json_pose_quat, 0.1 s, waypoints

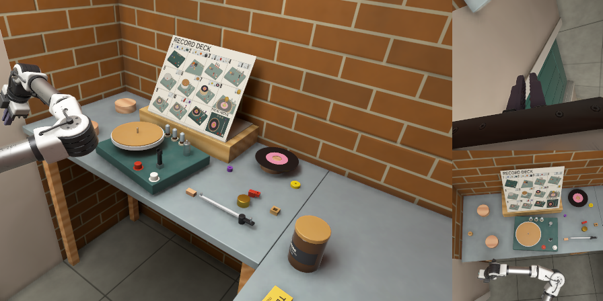R 679 65 150, 10 57 -82, -63 -60 -49, 9. Base. Camera -321 -693 719, 85 -1 -52, 4 -100 8
{"arm": {"position": [0.679, 0.065, 0.150], "rotation": [0.296, -0.892, 0.336, 0.057], "gripper": 0.009}, "base": [0.000, 0.000, 0.000]}

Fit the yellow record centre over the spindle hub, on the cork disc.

{"arm": {"position": [0.670, 0.009, 0.156], "rotation": [0.128, -0.909, 0.396, 0.034]}, "base": [0.000, 0.001, 0.001]}
